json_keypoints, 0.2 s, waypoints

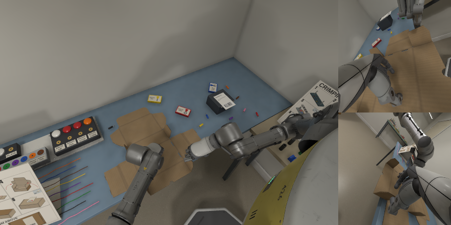R 388 -106 85, 24 2 -97, 44 89 12, 15, tips 16 28 122, 18 73 124, 7 47 80, -11 43 71. L 530 1 18, -1 8 -100, -18 98 8, 42, tips 12 -10 131, 16 -89 131, 6 -47 80, -11 -44 71. Base. Camera 224 261 927, 40 -46 -79, -74 -67 2
{"right": {"points": [359.7, -108.2, 201.8, 380.6, -122.1, 83.2, 396.2, -90.6, 87.5], "thumb": [16.0, 28.3, 121.9], "index": [17.6, 73.0, 124.1], "middle": [6.7, 46.8, 80.5], "ring": [-10.7, 43.2, 71.1]}, "left": {"points": [531.2, -9.4, 137.9, 524.6, 30.9, 20.9, 535.5, -29.6, 15.7], "thumb": [12.2, -10.4, 131.4], "index": [16.4, -89.1, 131.4], "middle": [6.5, -47.3, 79.9], "ring": [-11.0, -43.7, 71.4]}, "base": [0.0, 0.0, 0.000]}

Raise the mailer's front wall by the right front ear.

{"right": {"points": [363.0, -109.6, 201.0, 382.9, -122.6, 82.0, 398.9, -91.3, 86.5], "thumb": [16.3, 28.1, 122.3], "index": [18.2, 73.3, 123.6], "middle": [6.6, 47.2, 81.0], "ring": [-11.5, 43.2, 71.2]}, "left": {"points": [531.3, -8.1, 121.2, 523.4, 36.0, 5.5, 534.9, -26.0, -1.5], "thumb": [12.7, -10.3, 130.7], "index": [16.5, -92.3, 132.9], "middle": [6.5, -46.5, 80.0], "ring": [-11.0, -43.7, 71.9]}, "base": [0.3, 0.0, 0.000]}
